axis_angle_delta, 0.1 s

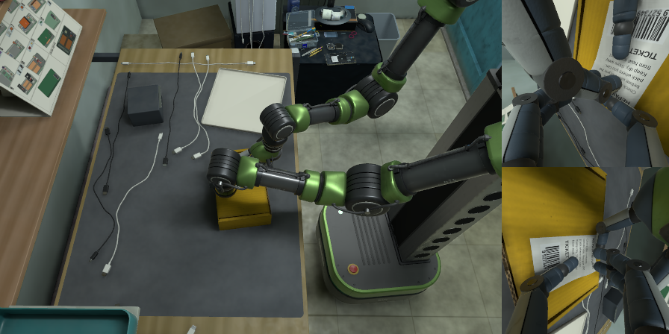R 610 -21 897, 70 16 -69, 68 15 72, 22, tips 0 -19 145, 12 19 147, -12 19 146. L 666 -36 902, 13 -73 -67, -10 66 -74, 36, tips 0 25 144, 12 -28 147, -12 -27 147. Base. Camera 610 546 1890, -3 -51 -86, -100 8 -1

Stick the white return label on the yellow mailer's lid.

right position: -0.9 -0.1 -1.0; rotation: -0.30 0.90 0.31 0.1; gripper: 2.4; thumb: 0.0 -0.2 0.1; index: 0.0 0.0 0.0; middle: 0.0 0.0 0.0
left position: -0.1 0.1 -1.5; rotation: -0.26 0.96 0.02 0.5; gripper: 7.2; thumb: 0.0 3.6 0.1; index: 0.0 0.0 0.0; middle: 0.0 0.0 0.0
base: 0.0 0.0 0.0
